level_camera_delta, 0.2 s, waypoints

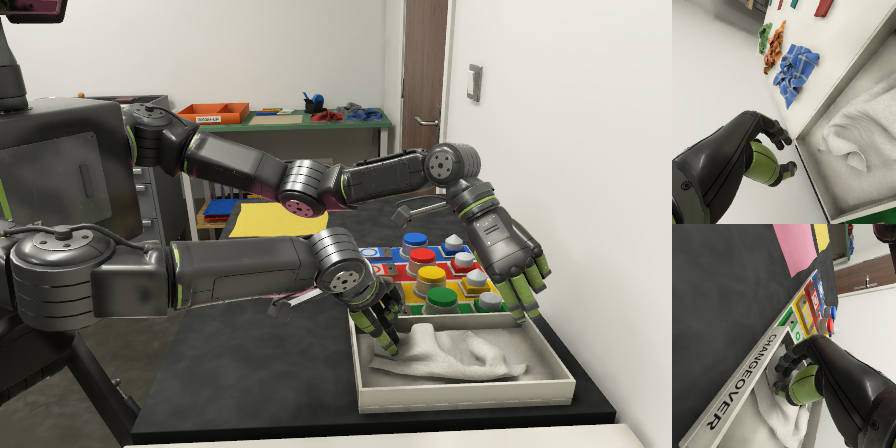R 75 460 615, 51 86 -10, -4 14 99, 12, tips 15 34 125, 24 60 125, 6 61 125, -10 40 66, -21 39 60. L 255 372 584, 49 87 3, -4 -1 100, 25, tips 15 -27 125, 24 -66 125, 6 -67 125, -10 -40 66, -21 -39 59. Base. Camera 494, -1 38 92, 100 2 0

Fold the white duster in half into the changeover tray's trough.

R500501494500500500501t500500499i500500500m500500500r500500500l500500500 L500500500t500500500i500500500m500500500r500500500l499500499 B500500500
